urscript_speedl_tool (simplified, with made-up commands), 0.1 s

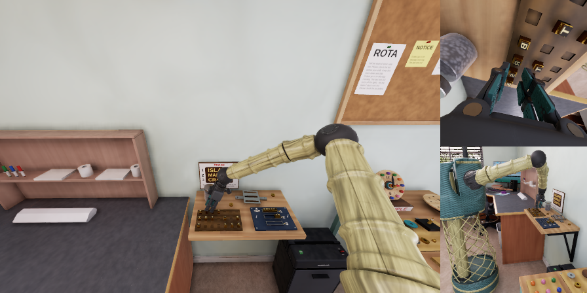R -60 667 633, -37 93 -1, 1 -1 -100, 27. Base. Camera 728, 0 41 91, 100 0 0

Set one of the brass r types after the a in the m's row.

speedl(in_tool([0.016, -0.003, 0.049, 0.00, 0.00, 0.00]), a=5)
rq_move(194)
set_base([0.000, 0.000, 0.00])
